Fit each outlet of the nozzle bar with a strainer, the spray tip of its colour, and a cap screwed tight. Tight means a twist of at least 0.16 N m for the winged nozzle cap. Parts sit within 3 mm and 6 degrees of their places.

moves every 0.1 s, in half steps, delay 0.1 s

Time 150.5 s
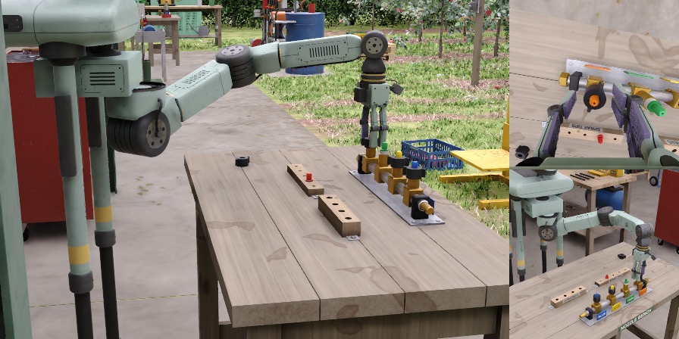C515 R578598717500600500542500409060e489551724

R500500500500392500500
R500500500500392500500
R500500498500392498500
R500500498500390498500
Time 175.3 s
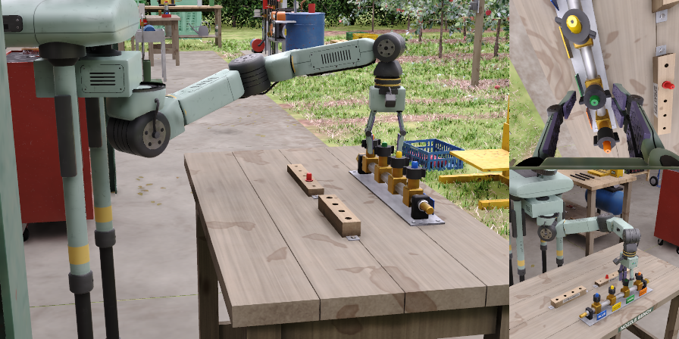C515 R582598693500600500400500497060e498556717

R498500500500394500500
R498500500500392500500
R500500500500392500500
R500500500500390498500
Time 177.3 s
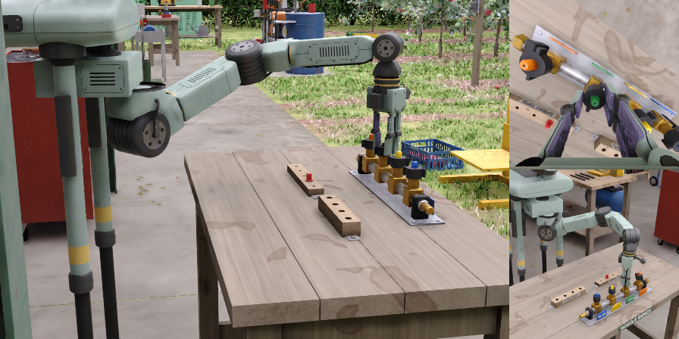C515 R582598693500600500565500424033e495548716

R500500500500542500500
R500500500500586500500
R500500500500604500500
R500500500500606500500
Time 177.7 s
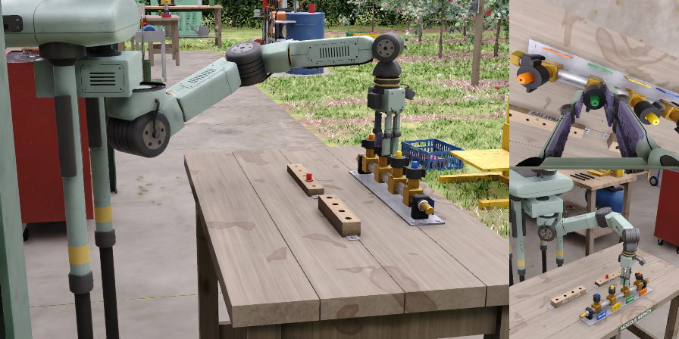C515 R582598693500600500540500409033e496549716

R500500500500604500500
R500500500500604500500
R500500500500606500500
R500500500500606500500
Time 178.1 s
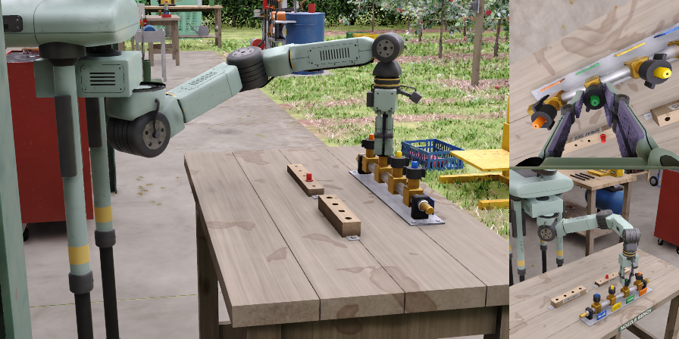C515 R582598693500600500466500406033e496552717

R500500500500606500500
R500500500500606500500
R500500500500604500500
R500500500500606500500
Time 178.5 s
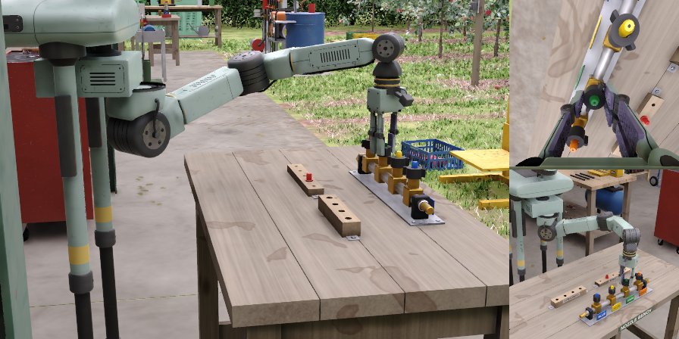C515 R582598693500600500410500456033e497555718

R500500500500608500500
R500500500500604500500
R500500500500606500500
R500500500500604500500
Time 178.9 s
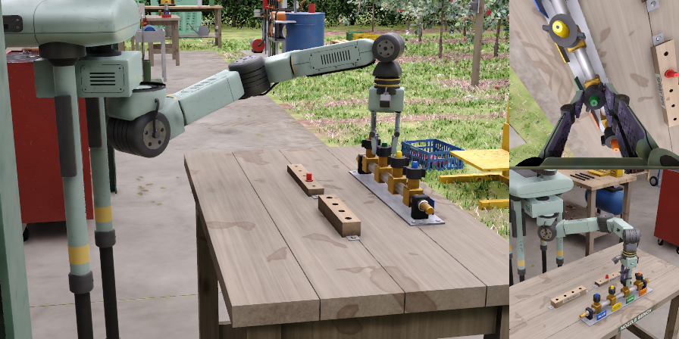C515 R582598693500600500405500531033e498557718

R500500500500606500500
R500500500500606500500
R500500500500606500500
R500500500500602500500
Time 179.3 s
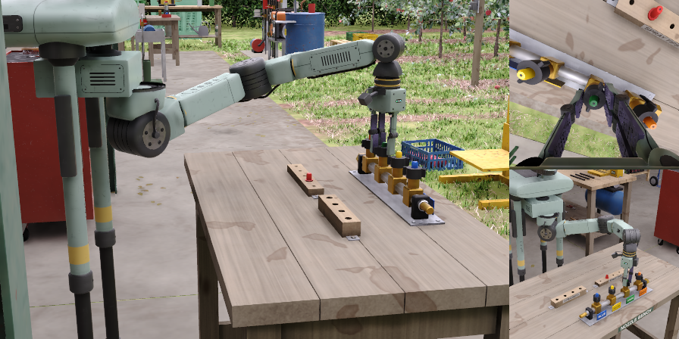C515 R582598693500600500453500588033e498559718

R500500500500574500500
R500500500500544500510
R500500500500520500500
hold
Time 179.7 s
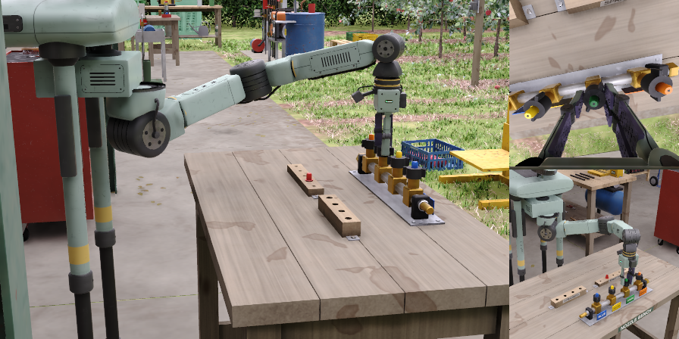C515 R582598693500600500505500600033e499560718

hold
R500500500500492500517
R500500500500456500500
R500500500500416500500
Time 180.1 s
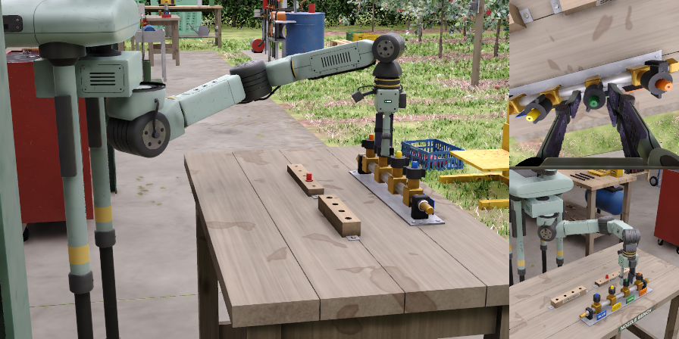C515 R582598693500600500507500600046e499560718

R500500500500396500500
R502500500500392500500
R502500500500392498500
R500500500500390498500
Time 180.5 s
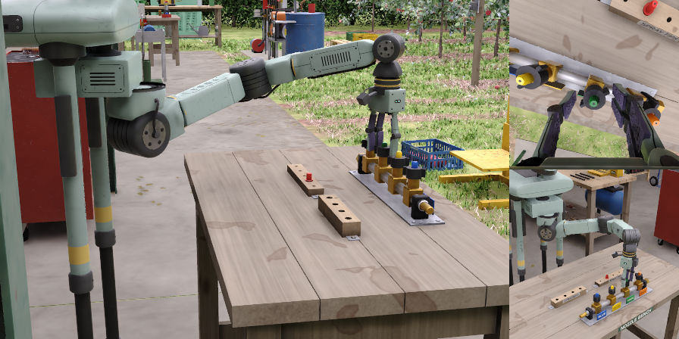C515 R582598693500600500443500582060e498558718

R498500502500392500500
R500500502500392500500
R500500500500390500500
R500500500500390500500
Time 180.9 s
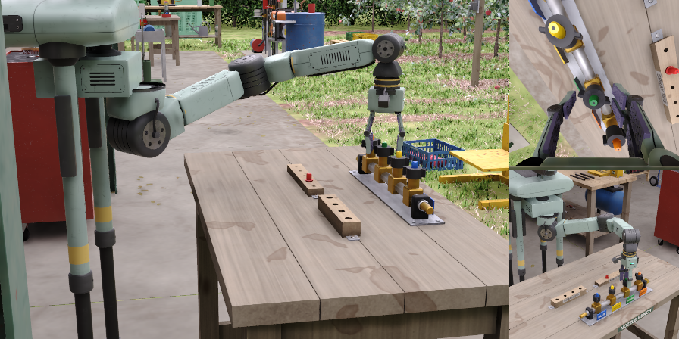C515 R582598693500600500401500517060e498556718

R500498500500392500500
R500498500500392500500
R500500500500390500500
R500500502500390498500
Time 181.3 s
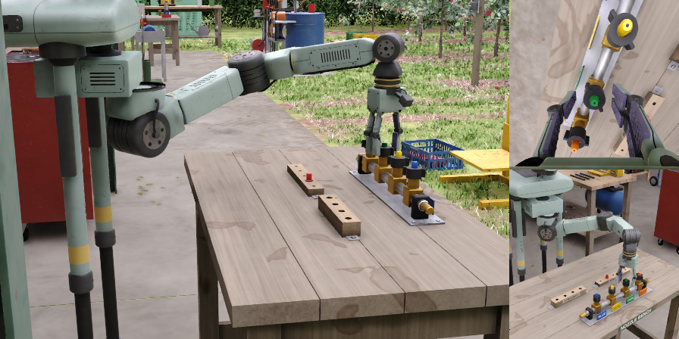C515 R582598693500600500419500441060e497554717

R498500500500390498500
R498500500500390500500
R500500500500390500500
R500500500500390500500
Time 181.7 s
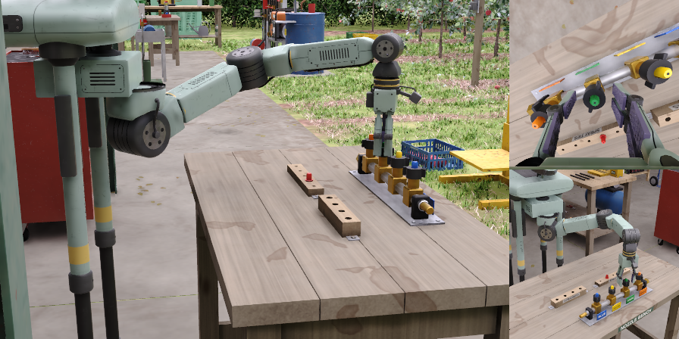C515 R582598693500600500485500401060e496551717

R498500500500392500500
R500500500498390500500
R500500500500392500500
R500500498500390500500
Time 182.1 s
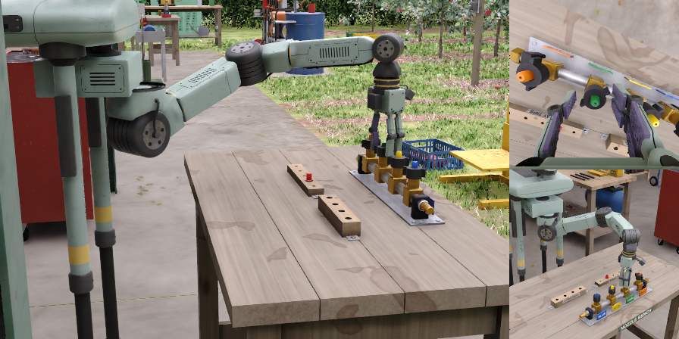C515 R582598693500600500560500420060e495548716

R500500498500390500500
R500498500500392500500e498494498
R500500500500390500500e501508504
R500502500500394500484
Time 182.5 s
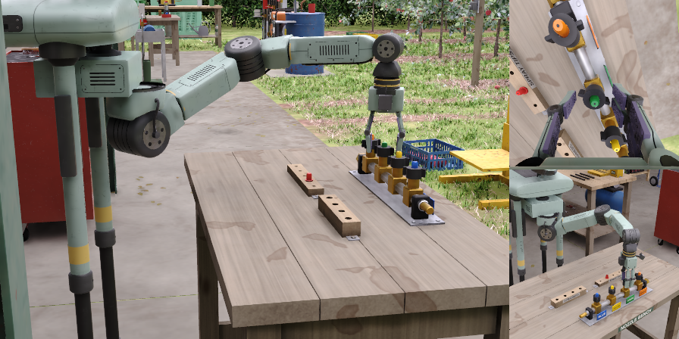C515 R582598693500600500599500488060e495545715

R500500500500390500500
R500498500500398500500
R500500500500434500500
hold
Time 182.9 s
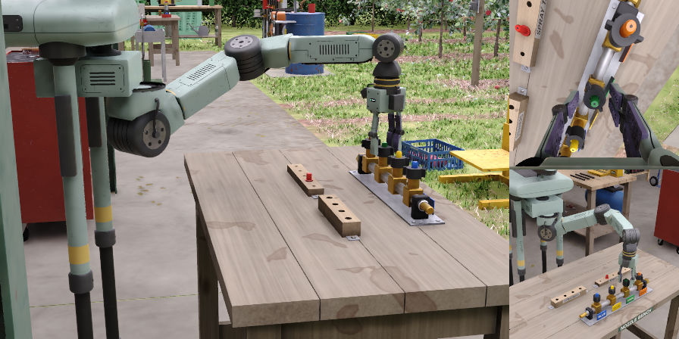C515 R582598693500600500580500560047e495544715

R500500500500496500500
R500500500500500500479
hold
hold
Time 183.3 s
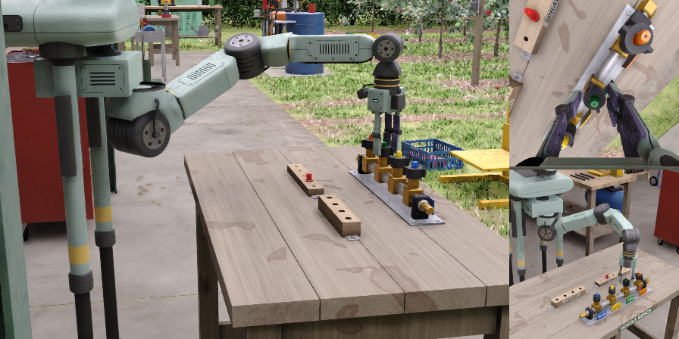C515 R582598693500600500573500568044e495544714

hold
hold
hold
hold
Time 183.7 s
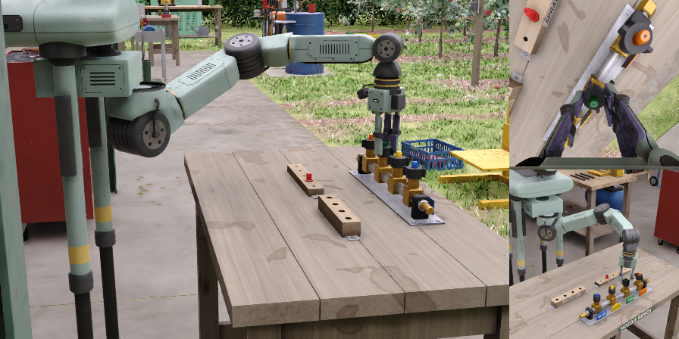C515 R582598693500600500573500568033e495544714

hold
R500500498500544500500
R500500500500586500500
R500500500500606500500
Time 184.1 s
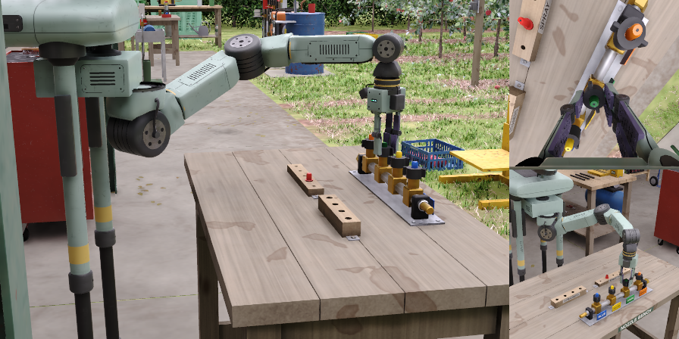C515 R582598693500600500585500553033e495544715

R500500500500608500500
R500500500500606500500
R500500500500606500500
R500500500500608500500
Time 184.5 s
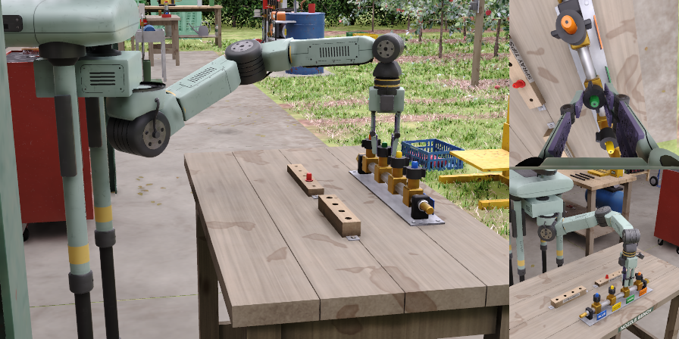C515 R582598693500600500598500478033e495548716

R500500500500606500500
R500500500500606500500
R500500500500608500500
R500500500500608500500
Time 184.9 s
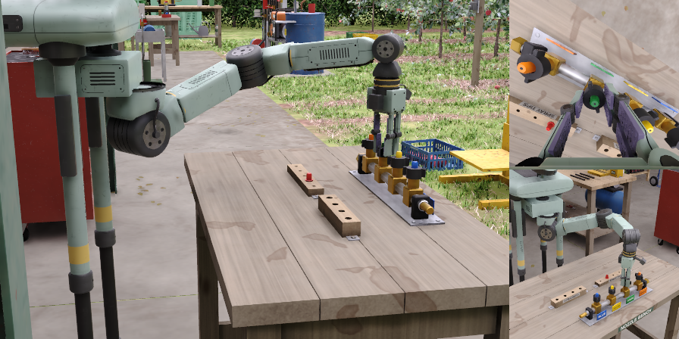C515 R582598693500600500554500416033e496551717

R500500500500606500500
R500500500500606500500
R500500500500606500500
R500500500500604500500
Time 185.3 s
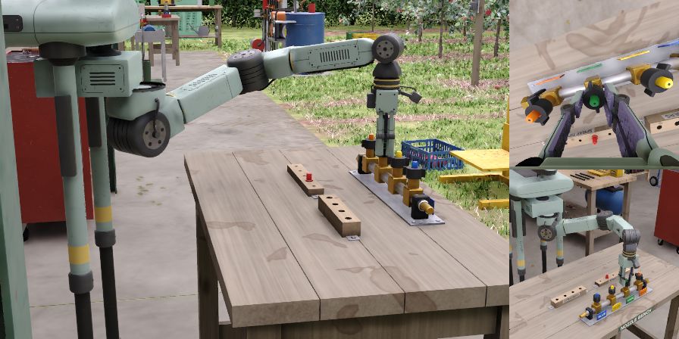C515 R582598693500600500480500402033e497553718

R500500500500608500500
R502500500500606500500
R502500500500606500500
R502500500500608500500
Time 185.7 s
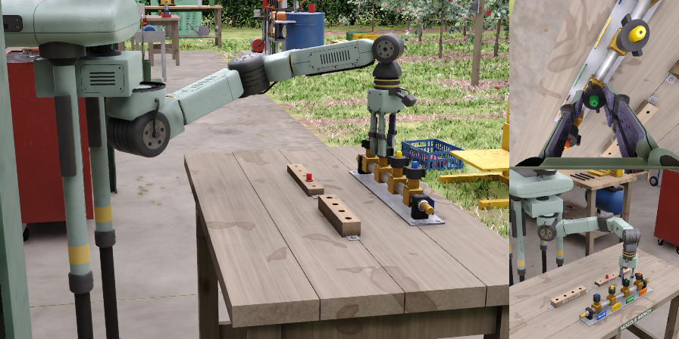C515 R582598693500600500417500444033e497556718

R502500500500606500500
R502500500500608500500
R502500500500608500500
R502500500500606500500
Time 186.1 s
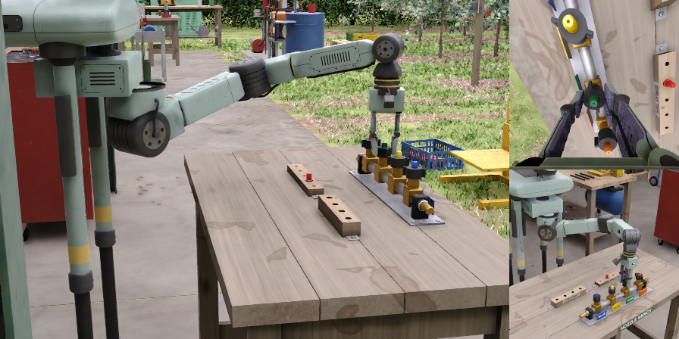C515 R582599693500600500402500519033e498558718

R502500500500606500500
R500500498500604500500e498498500
R500500498500606500500e496488499
R500500498500608500500
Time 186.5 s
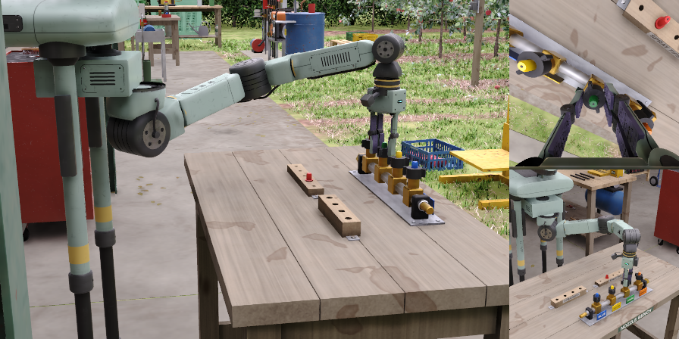C515 R582599693500600500442500581033e498559718

R500500498500602500500
R500500498500576500500
R500498498500546500510
R500498498500520500500
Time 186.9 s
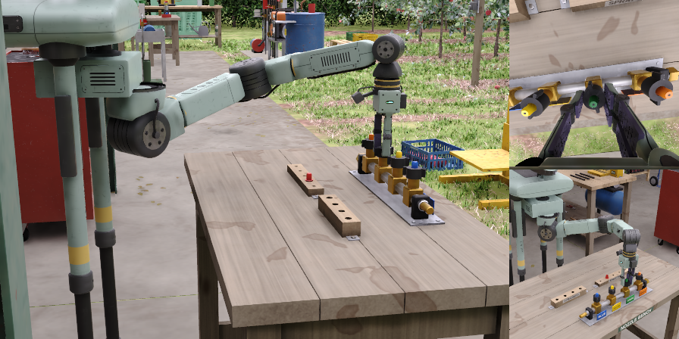C515 R582599693500600500501500600033e498558718

hold
hold
R500500502500492500517
R500500502500456500500
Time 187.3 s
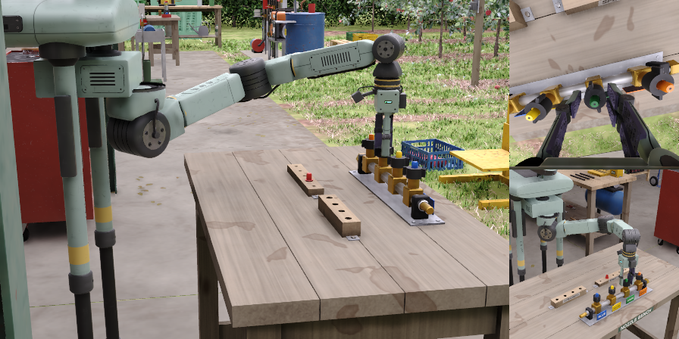C515 R582598692500600500506500600044e498558718

R500500500500416500500
R500500500500396500500
R500502502500394500500
R500502502500394500500
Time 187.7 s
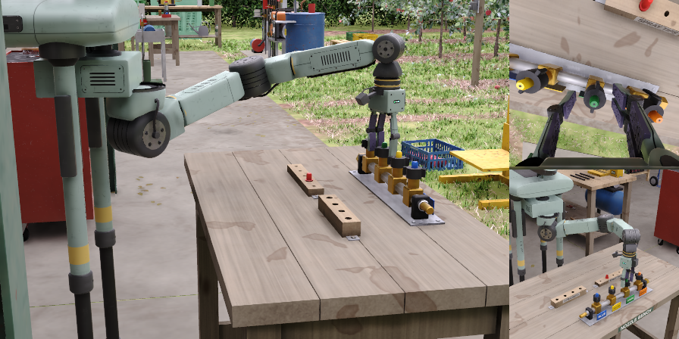C515 R582598692500600500449500586060e498557718

R500500500500390500500
R500498500500390500500
R500498502500392500500
R500500502500392500500
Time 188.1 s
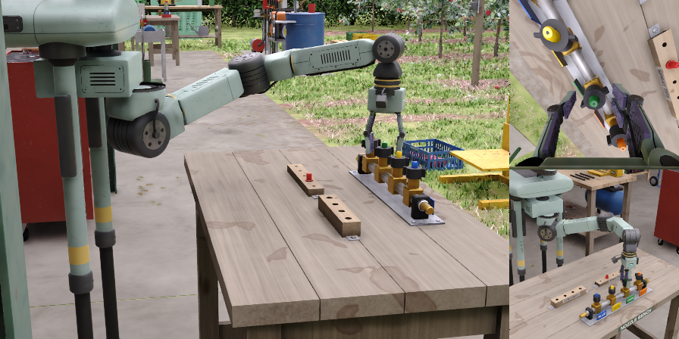C515 R582598693500600500403500523060e497555718

R500502500500394500500
R500500500500390500500
R500498500500392500500
R500500500500394500500
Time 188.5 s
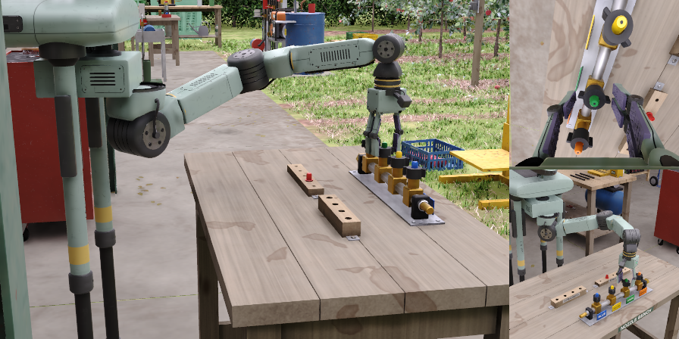C515 R582598693500600500414500448060e497553717

R500500500500390500500
R498500500500390500500
R498500500502390500500
R500500500500390500500
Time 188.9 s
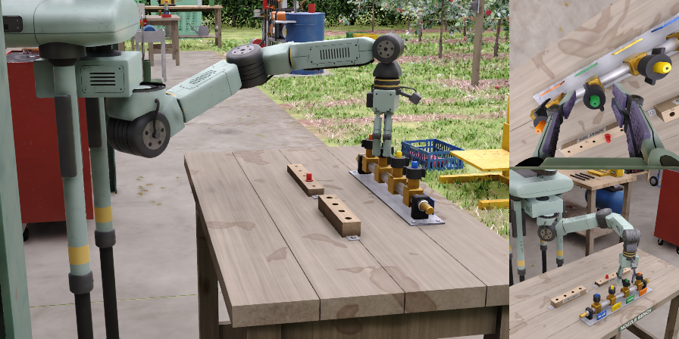C515 R582598693500600500477500403060e496550717

R500500500500394500484
R500500500500392500500
R500500500500400500500
R500500498500434500500
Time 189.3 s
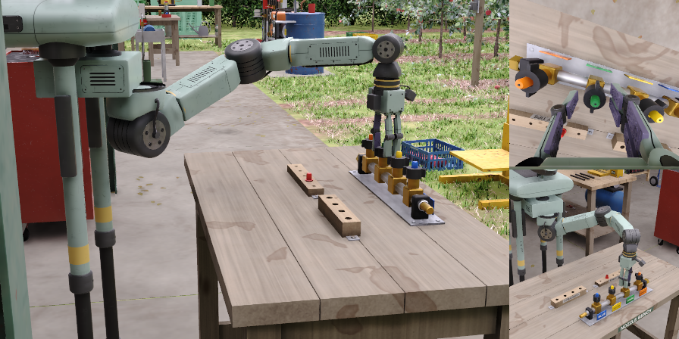C515 R582599693500600500552500415049e495547716

R500500500500476500500
R500500500
R500500500500500500479
hold
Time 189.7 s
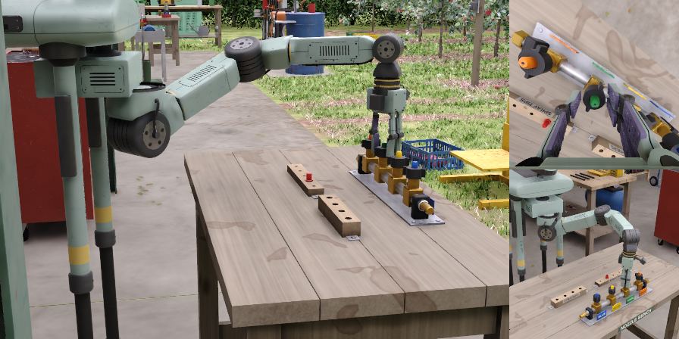C515 R582599693500600500568500427044e495546715

hold
hold
hold
hold
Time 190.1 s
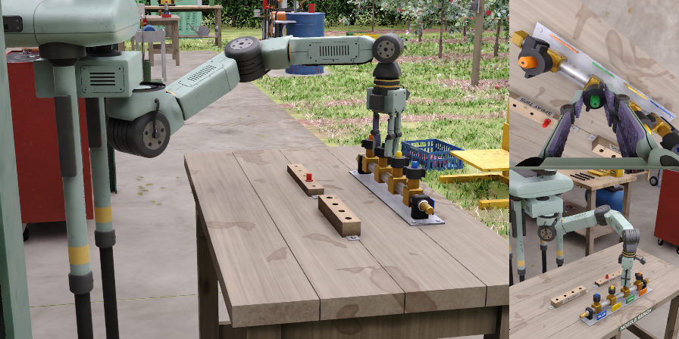C515 R582599693500600500568500427033e495546715

hold
hold
R500500500500544500500
R500500500500588500500
R500500500500606500500
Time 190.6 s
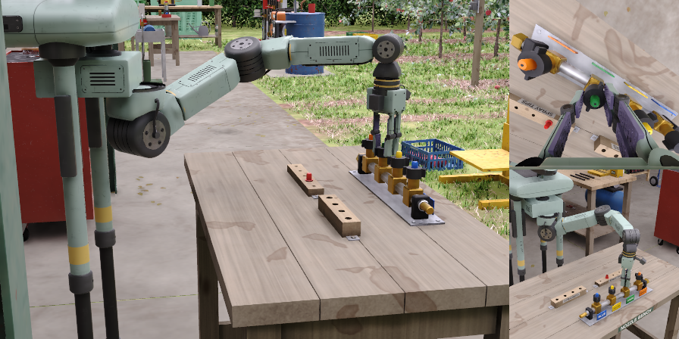C515 R582599693500600500559500419033e495546715

R502500500500608500500
R502500500500610500500
R502500500500612500500
R502500500500612500500
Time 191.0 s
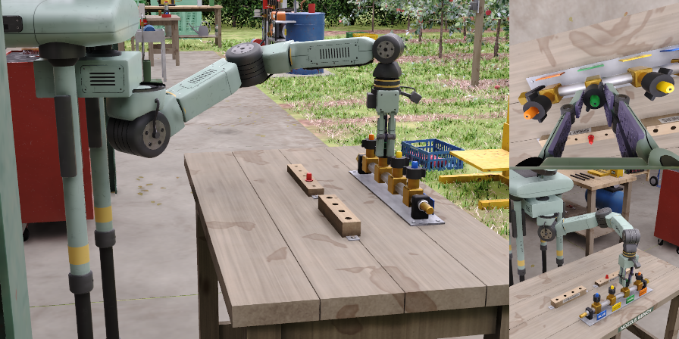C515 R582599693500600500486500401033e496550716

R502500500500610500500
R502500500500610500500
R500500498500610500500
R500500498500610500500
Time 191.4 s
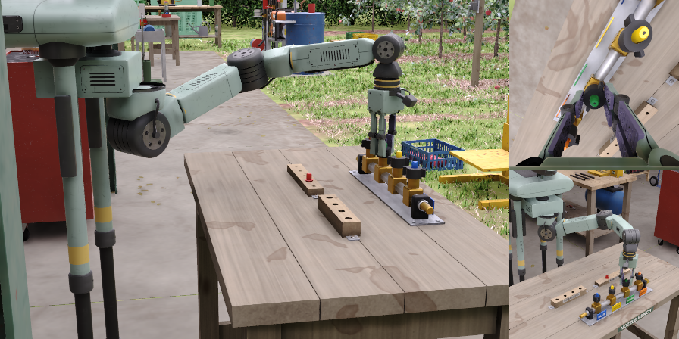C515 R582599693500600500419500442033e497553717

R500500498500608500500
R500500498500610500500
R500500498500610500500
R500500498500610500500
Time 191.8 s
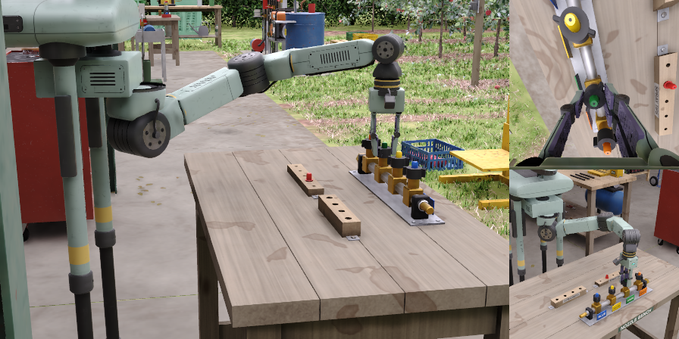C515 R582599693500600500401500517033e497555718

R500500498500610500500
R500500498500608500500
R500500498500608500500
R500500498500598500500
